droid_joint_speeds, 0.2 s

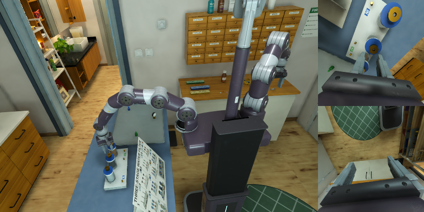R joints 48 5 24 100 1 52 -49, 298 -420 427, 0 0 -100, 0 100 0, 94. L joints 81 59 11 71 -1 39 -64, 134 707 183, 0 0 -100, -29 96 0, 35. Torso joints 937. Base. Camera -720 404 1111, 81 -5 -59, -10 -99 -6

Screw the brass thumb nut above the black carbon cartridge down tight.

[0.00, 0.00, 0.00, 0.00, 0.00, 0.00, 0.00, 0.00, 0.14, -0.03, 0.02, 0.03, 0.01, -0.03, 0.38, 0.63, 0.000, 0.000, 0.000, 0.00]
